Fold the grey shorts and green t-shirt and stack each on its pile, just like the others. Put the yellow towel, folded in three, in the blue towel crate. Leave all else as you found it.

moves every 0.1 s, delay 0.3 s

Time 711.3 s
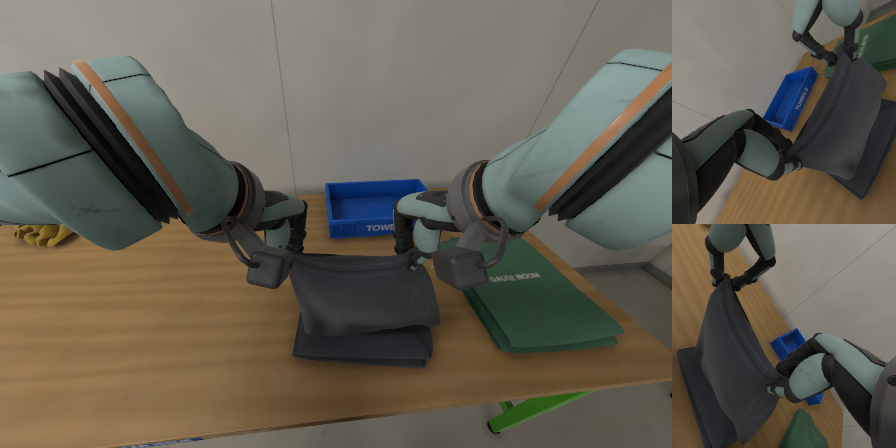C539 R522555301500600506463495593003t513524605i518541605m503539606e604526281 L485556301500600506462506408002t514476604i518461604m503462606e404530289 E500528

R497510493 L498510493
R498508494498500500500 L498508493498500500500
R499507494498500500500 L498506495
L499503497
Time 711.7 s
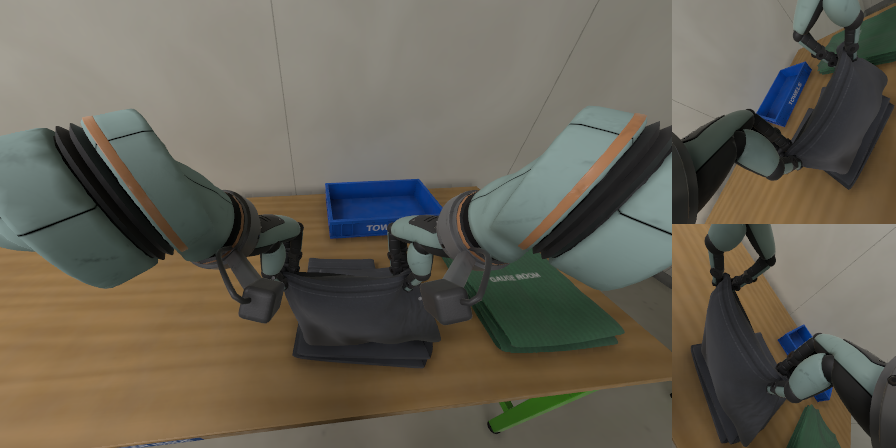C539 R521561298500600502463498593003t513524605i518540605m503539606e603527282 L484561298500600502462502408002t514476605i518461604m503462606e402532289 E500528

R499500498 L500500498499500500500
Le501505502
R500498499
hold
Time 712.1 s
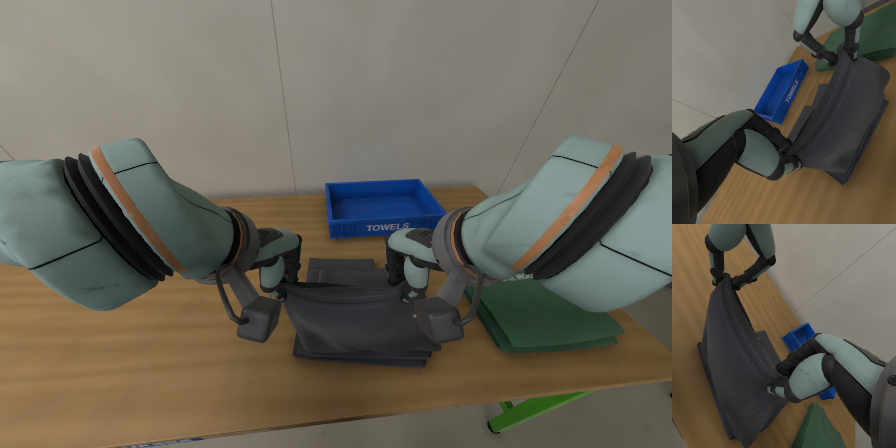C539 R520564296500600500463500593003t513524605i518540605m503539606e603528283 L483564297500600501462501408002t514476605i518461604m503462606e402533289 E500528

hold
hold
R500499499
R501499499
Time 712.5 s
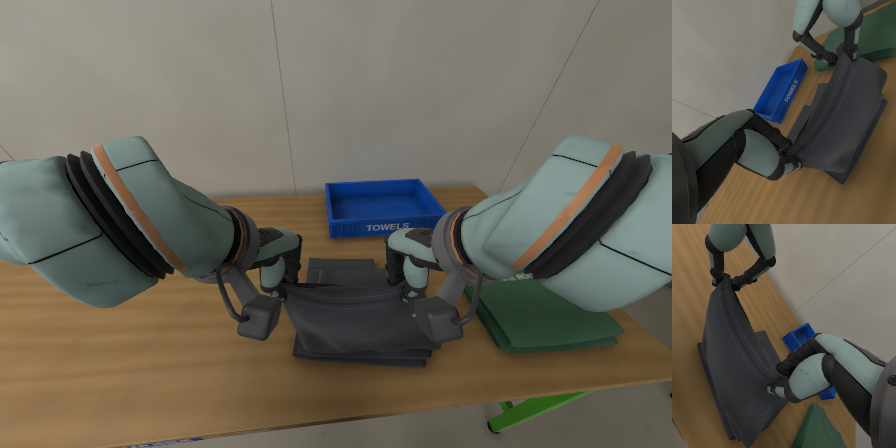C539 R520564296500600500463500593003t513524605i518540605m503539606e603528283 L483564297501600500462500408002t514476605i518461604m503462606e402534289 E500528

R501499499
hold
hold
hold
R499498497499501500500 L499498497500501500500
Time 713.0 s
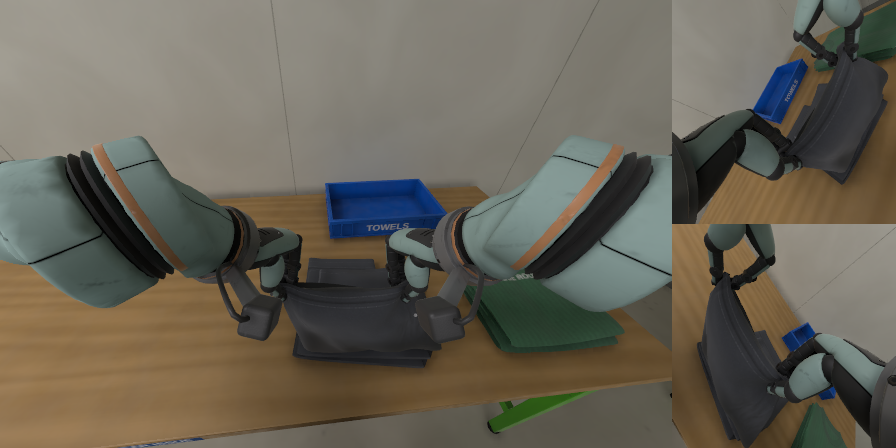C539 R521564296500600500463500593003t513524605i518540605m503539606e603528283 L483564297500600500462500408002t514476605i518461604m503462606e402534289 E500528

R499498494 L499498495499502500500
R499498492499501500500 L499497494
R499497490498502500500 L499497493498502501500
R499497489498503500500 L499497492498502501500
R498497489498502500500 L499497492498502500500
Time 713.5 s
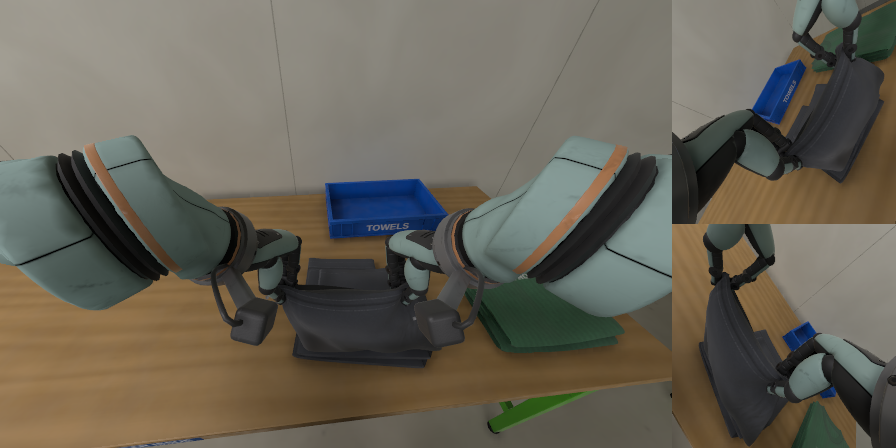C539 R520564295500600499464501593003t513524605i518540605m503539606e603528283 L483564295501600499460499408002t514476605i518461604m503462606e401534289 E500528

R498497490498502500500 L499497492498502500500
R498497490498503500500 L499497493498503500500
R498497489498502500500e495497502 L499497493498503500500
R499497489498502500500e495503505 L498497492498502500500
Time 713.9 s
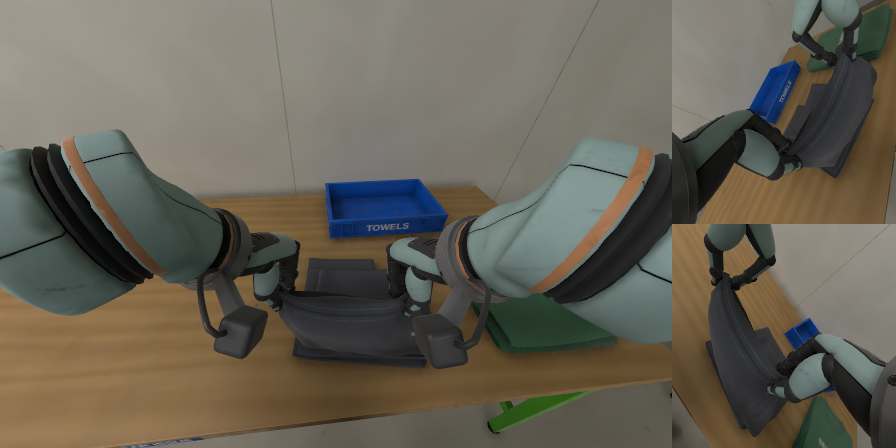C539 R520563291500600496467503594003t513524605i518540605m503539606e601524283 L483563293500600496458497410002t514476605i518461604m503462605e401533288 E500528

R499498489497503500500e489519516 L498497492498502500500
R498498490e484532524 L499497493498502501500
R498498492498501500500e483534523 L500498494498502501500
R499498494499501500500e485527517 L500498495
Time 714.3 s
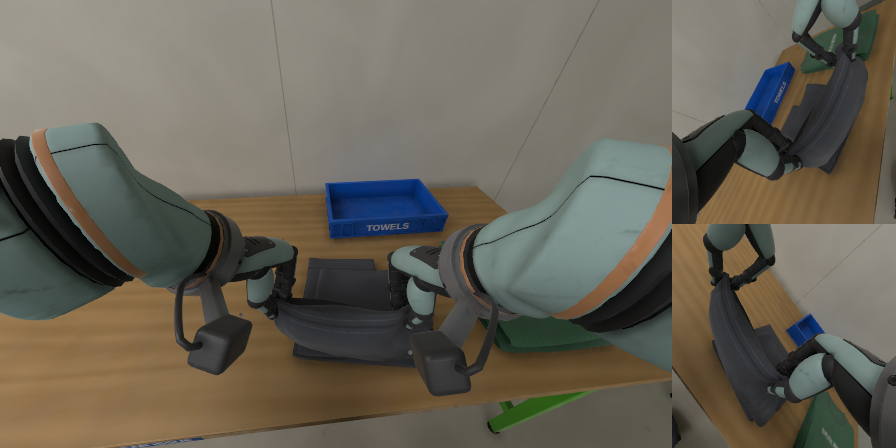C539 R519563286500600493471506596003t512524605i518540605m503539606e599522283 L482563290499600494454494411002t514476605i518461604m503462605e400533288 E500528

Re491515509
hold
L500498498
hold
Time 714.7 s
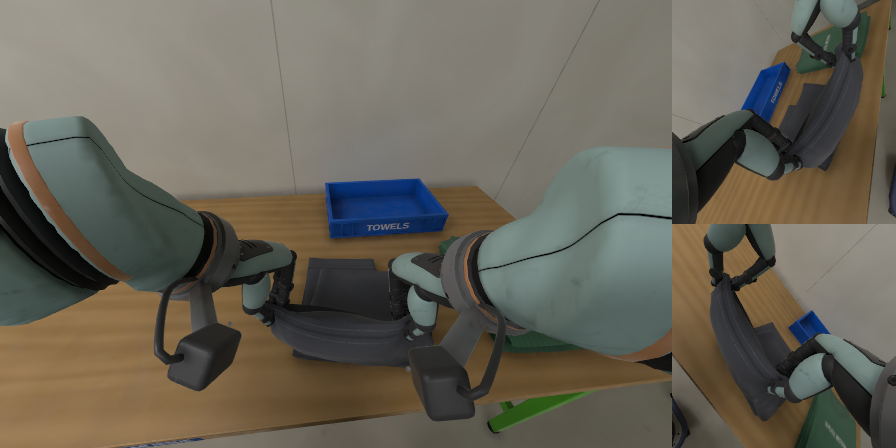C539 R519562283499600491473508596003t512524605i518540605m503539606e592534292 L482562287498600492452492412002t514476605i518461604m503462605e400532287 E500528

hold
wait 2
R500498498
hold
hold
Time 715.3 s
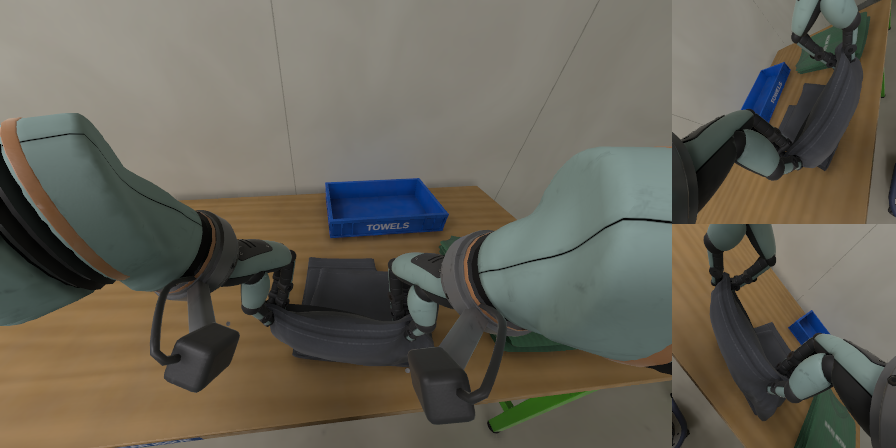C539 R519562283499600491473508596003t512524605i518540605m503539606e591535293 L482562287498600492452492412002t514476605i518461604m503462605e400531287 E500528

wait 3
R499493497 L499493498
R498489496 L498489497500500499500
R498489496e502490497 L497489497
R499492498e504490495 L498492498499500500500
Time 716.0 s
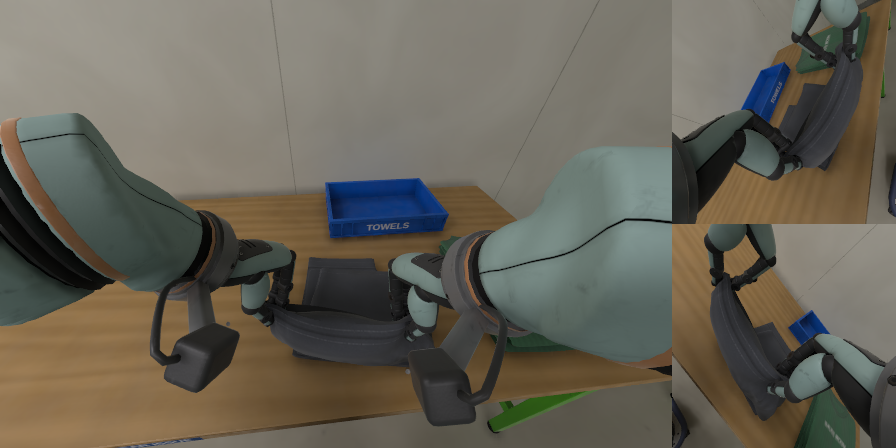C539 R519562283499600491473508596003t512524605i518540605m503539606e591535292 L482562287498600492452492412002t514476605i518461604m503462605e400531287 E500528

R500496500e504495496 L500496500
R501501502e504503499 L501501502500499500500
R501504506500499501500e505508499 L501504505
R501508509 L501508507500499500500
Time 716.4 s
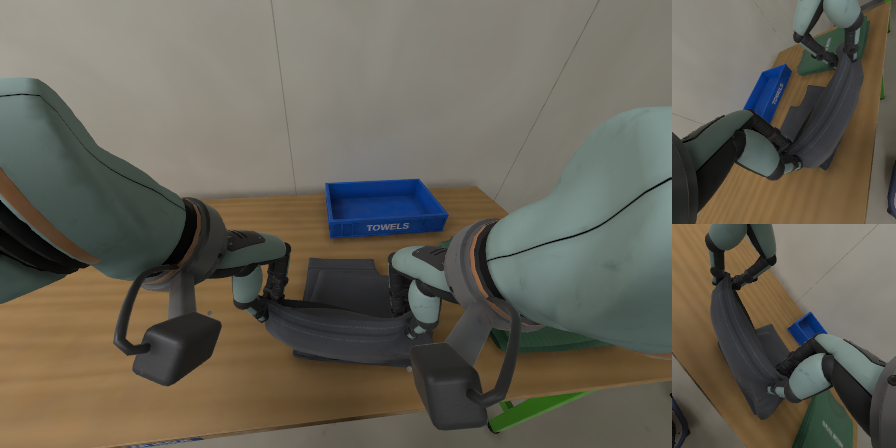C539 R518559283499600491473508596003t512524605i518540605m503539606e592530291 L481559287499600491452492413002t514476605i518461604m503462605e399529286 E500528

R502511512500499500500 L501512510500498500500
R502514515500498500500 L502514514e502520507
R503516518500498500500 L502516516500499500500e504525508
R503517520 L502517517500498500500e502523506
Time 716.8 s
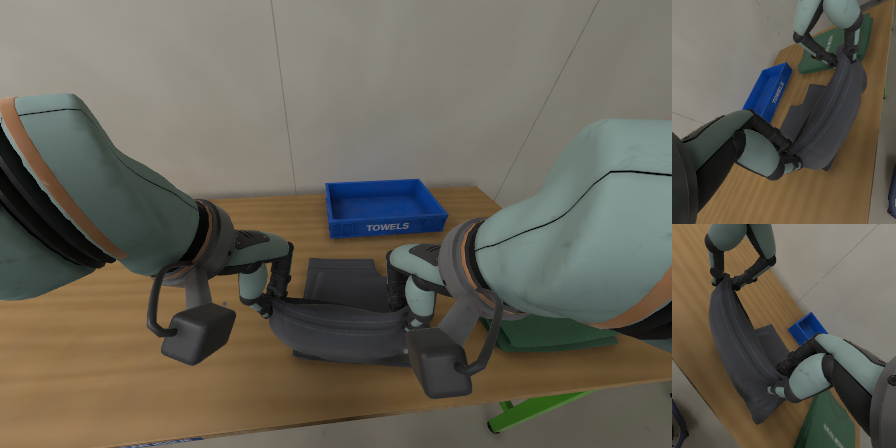C539 R518561286499600491472508596003t512524605i518540605m503539606e594532291 L481561289499600491453492412002t514476605i518461604m503462605e399532287 E500528

R502517518500499500500 L502516516
R502516516500498500500 L502515514501499500500
R501514516 L501514513501499500500
R501513515e499531500 L501514513500499500500
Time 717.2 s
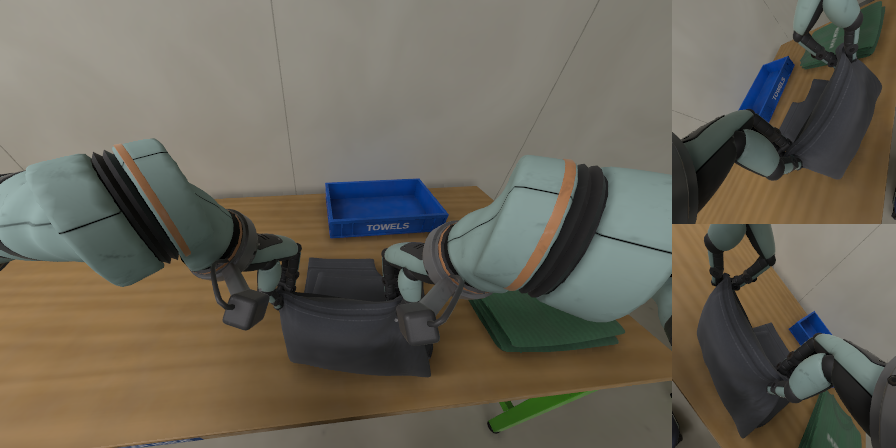C539 R519569294499600491470508595003t512524605i518540605m503539606e596545292 L482569297500600491456491411002t514476605i518461604m503462605e400541289 E500528

R501513515501499500500e498531499 L501514514500499500500
R501513515e498528497 L501513514
R501514515500499500500 L501513513500499500500
R501514514 L500513513501498500500
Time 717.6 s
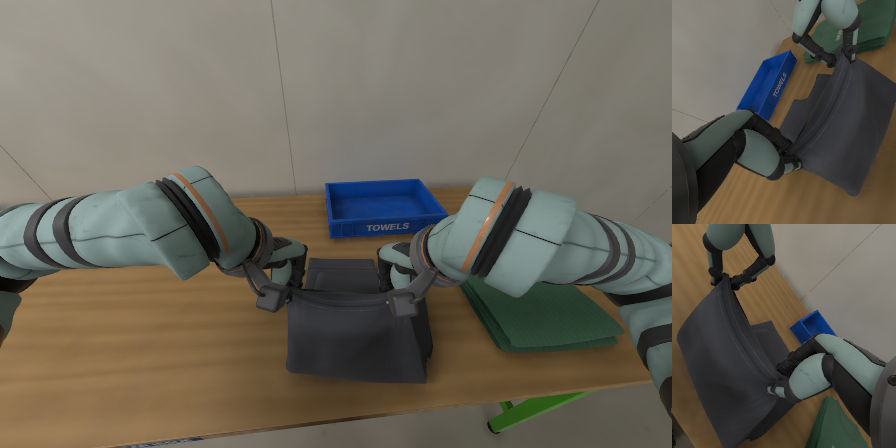C539 R520575301499600490468509594003t512524605i518540605m503539606e596558292 L483575303500600491457492410002t514476605i518461604m503462605e401549291 E500528

R501513514 L500514514
R500513515501499500500 L501514514500499500500
R500513516e492528495 L501513514e503520500
R501513515500499500500 L500513514
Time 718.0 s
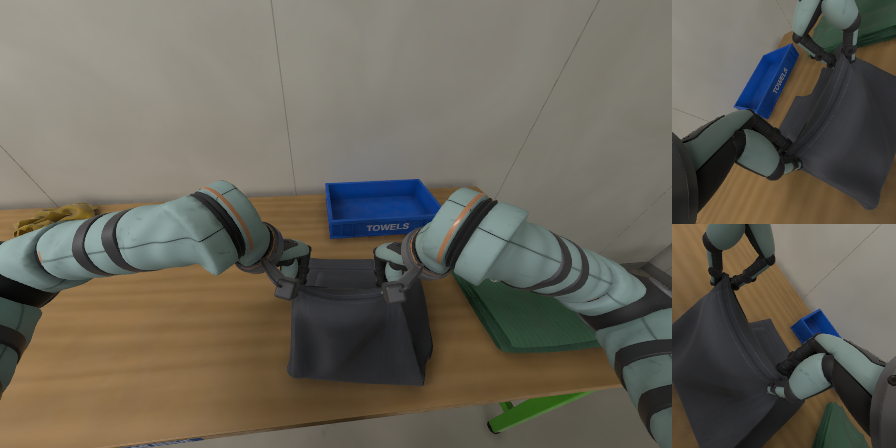C539 R520583309499600490467509594003t513524605i518540605m503539606e595570290 L483583310500600491459492409002t514476605i518461604m503462605e401556291 E500528

R501513515 L500514514501499500500
R500513515501499500500 L500514514
R500513515 L501513514500499500500
R501513515500499500500e490521494 L501513515
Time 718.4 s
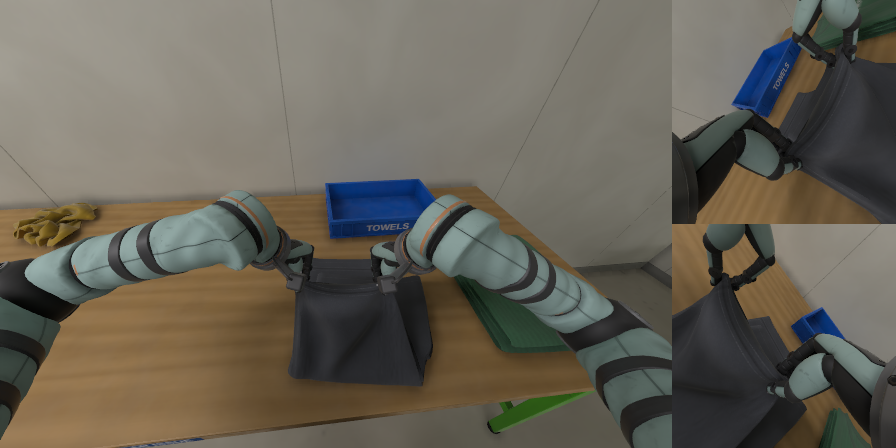C539 R521590316499600490465509593003t513524605i518540605m503539606e593581288 L483590317500600490459491409002t514476605i518461604m503462605e402563291 E500528

R501513515 L500513515501499500500
R500514515 L500513515
R500513515 L500513515
R500513515 L500513514
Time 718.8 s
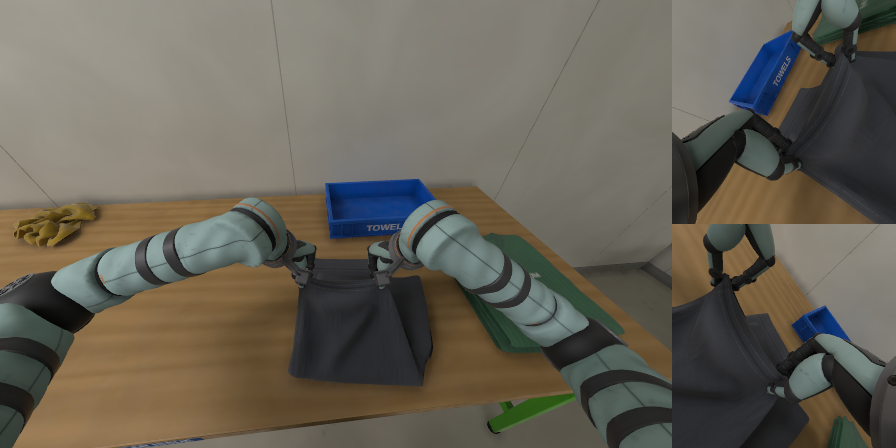C539 R521596324499600490464509593003t513524605i518540605m503539606e589589286 L484596324500600490461491409002t514476605i518461604m503462605e404569291 E500528

R500512515 L500513515
R501512515 L501513515
R501512515501500500500 L501512514
R500511514 L500511513
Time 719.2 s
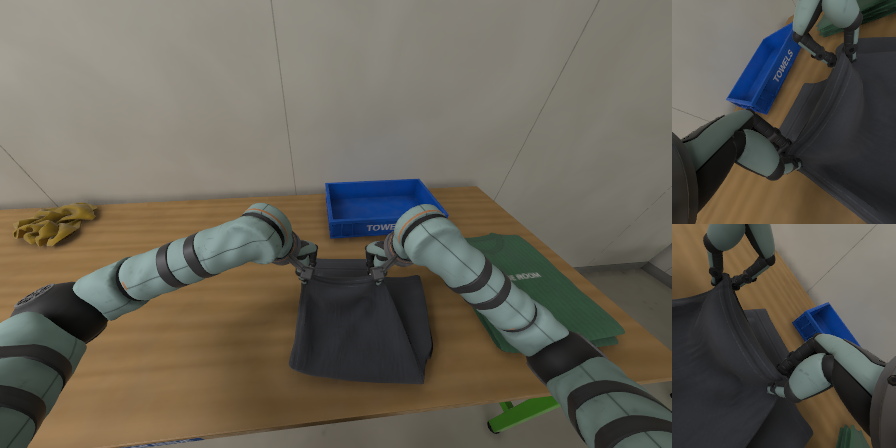C539 R521603331499600490464509593003t513524605i518540605m503539606e586595284 L484603331500600491461491408002t514476605i518461604m503462605e406575290 E500528

R500510512 L500510513
R500509511 L500509512
R500508511 L500509510
R500508510 L500508510
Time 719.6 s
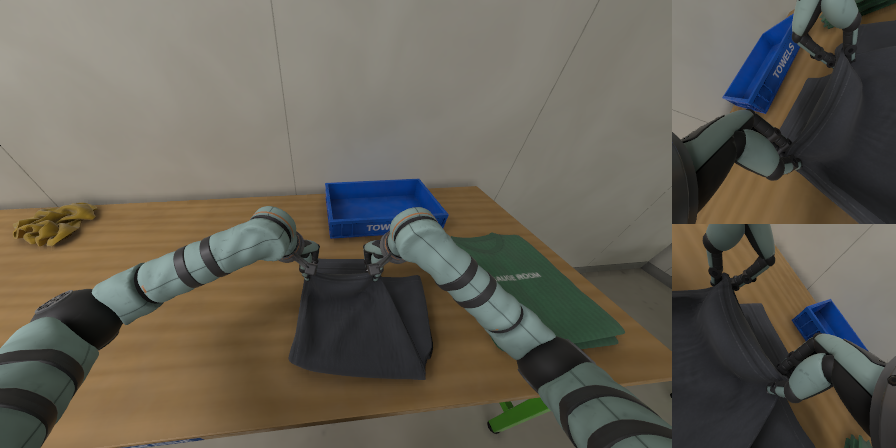C539 R521609337500600490464509593003t513524605i518540605m503539606e583598283 L484609338500600491461491408002t514476605i518461604m503462605e408579290 E500528

R500507509 L500507509
R501506508 L500506508
R500505506 L501505507
R500504505 L500504506
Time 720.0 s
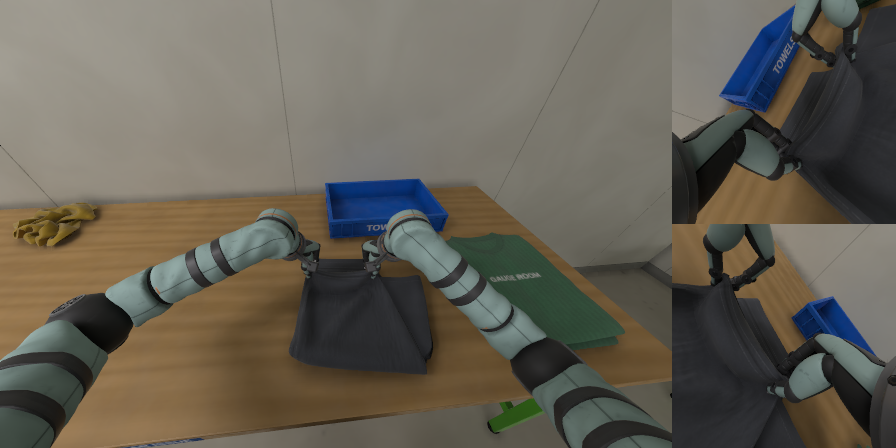C539 R521614343499600491464509593003t513524605i518540605m503539606e581599283 L484614344500600491461491408002t514476605i518461604m503462605e411581290 E500528

R500501503
R500499500 L500499500
hold
hold
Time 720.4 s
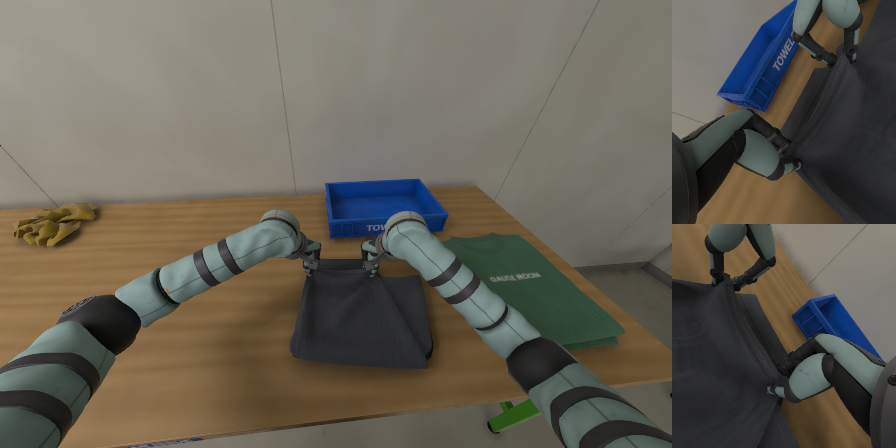C539 R521617347499600491464508593003t513524605i518540605m503539606e580600283 L484617348500600491461491408002t514476605i518461604m503462605e413582290 E500528

R501499501 L501499501
R501501503501500499500 L501501503501500500500
R502502505502500499500 L502502504502500500500
R502502505 L502502504
R503502505502500500500 L502502504502500500500
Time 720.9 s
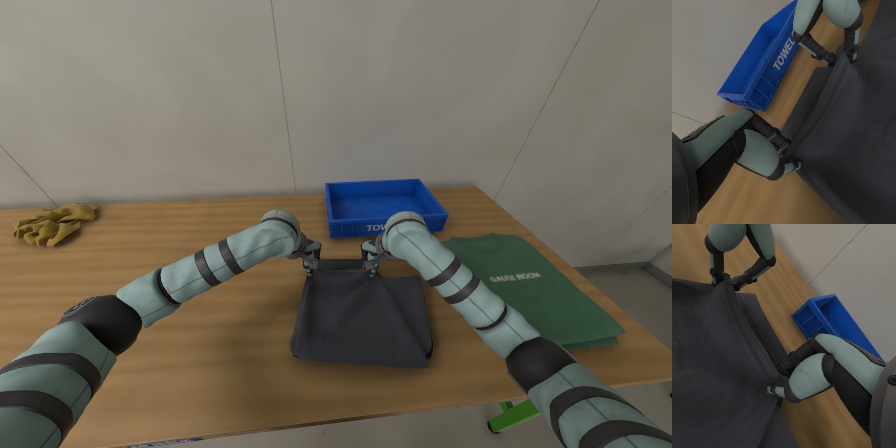C539 R521618348499600491464508593003t513524605i518540605m503539606e580599283 L484618348500600491461492408002t514476605i518461604m503462605e413583291 E500528

R503503505 L502502505
R503503505501500500500 L502502504501500500500
R502503504 L502502504501500500500
R501503503501500500500
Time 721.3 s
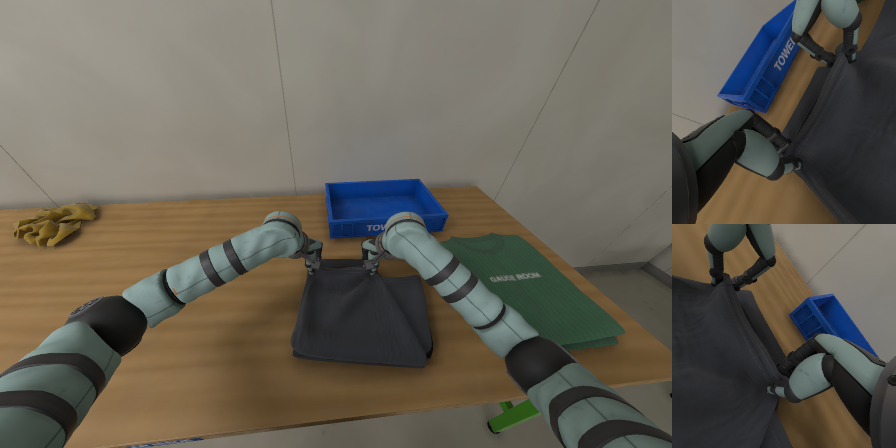C539 R522619350500600494464506593003t513524605i518540605m503539606e580600283 L485619351500600494461494408002t514476605i518461604m503462605e414584291 E500528

hold
hold
R501503502501500500500t503534486i497480489m502489493 L500500502501499500500t502469488i496519490m501510494
R501503503t502524492i498490495m501498497 L500500503t501478492i498508495m500501497
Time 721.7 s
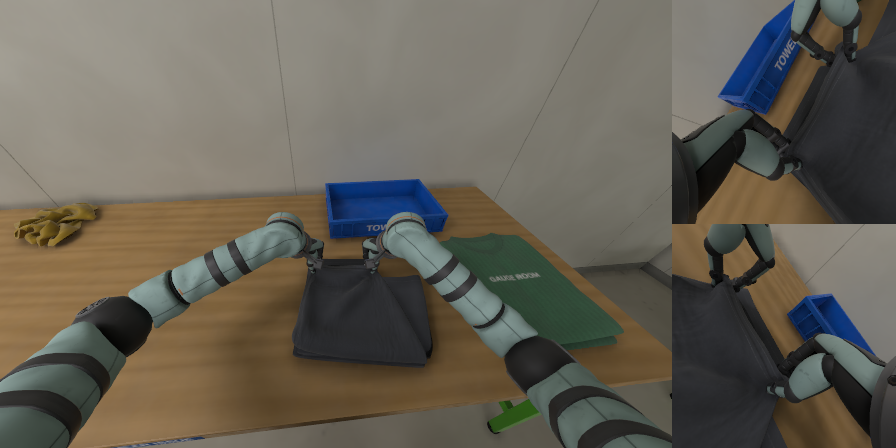C539 R522620352500600495464505593003t513524605i518540605m503539606e580600284 L486620353500600495461495408002t514476605i518461604m503462605e416584292 E500528

R502503503501499500500t500504499i500510501m500512500 L500500503501500500500t499497499i500486502m500487500
R501503504502499500500t500488500i501524501m500525500 L500500504t499512500i501473502m500474500
R501503504t500485499i503525499m500525499 L500500504501500500500t499516500i503474500m501474500
R500501502t499485499i503521498m501518499 L500499503502500500500t499517500i502481499
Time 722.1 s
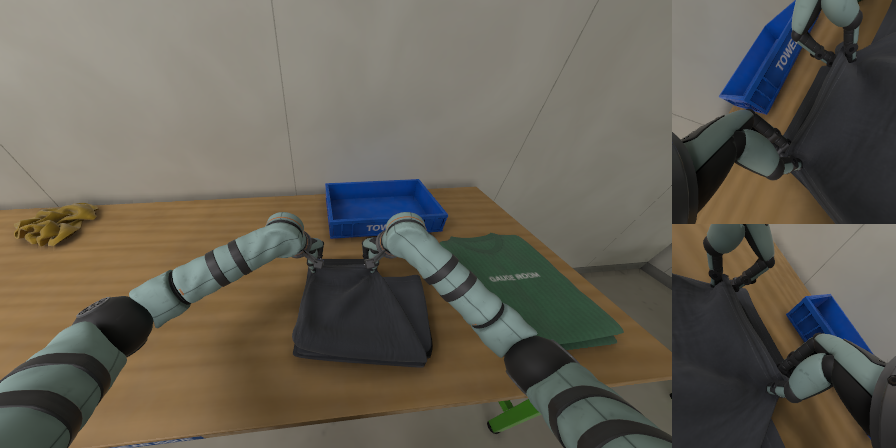C539 R522620353500600495464504593004t513524605i517541605m503540606e580600284 L486620354500600495462496408003t514476605i517461605m504461606e416584292 E500528

R500500501502500500500t499488498i501509499 L500498501t500512499
R500500501t499491499i500502500m500502500 L500498501501500500500t500502500i500497500m500497500
R500500501 L501499502501500500500t500498500i499501500
R500500502501500500500t499496500i500498500 L501499502501500500500
